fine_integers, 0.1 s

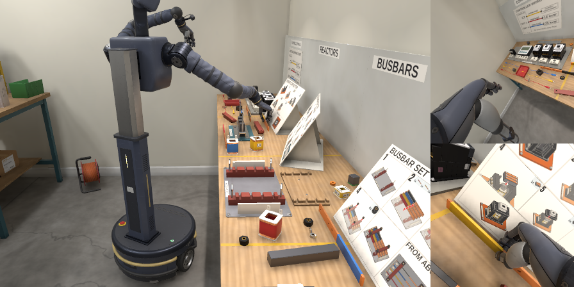R 584 -519 872, 0 0 -100, 59 -80 0, 2, tips 15 38 124, 21 56 126, 4 54 125, -13 51 122, -27 52 109. L 512 -2 1338, 0 0 -100, -100 0 0, 96, tips 15 12 123, 21 -106 124, 4 -106 125, -13 -107 122, -28 -104 102. Base. Camera -1324 -1133 1464, 83 43 -36, 45 -89 -1
58352,-51924,87160,-29818,-9817,62,227,1533,3769,12448,2106,5577,12563,399,5415,12521,-1271,5087,12242,-2741,5186,10947,51171,-244,133781,22221,-22198,-6,9600,1505,1198,12309,2109,-10565,12424,399,-10619,12530,-1254,-10688,12155,-2814,-10438,10222,0,0,0

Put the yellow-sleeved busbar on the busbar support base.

58350,-51920,87180,-29818,-9813,59,0,1733,6069,11448,2006,4177,12063,398,4917,12211,-1171,4687,12042,-2716,5112,10939,51151,-234,133794,22221,-22197,-2,9600,1505,1198,12309,2109,-10565,12424,399,-10619,12530,-1254,-10688,12155,-2814,-10438,10222,11,0,2
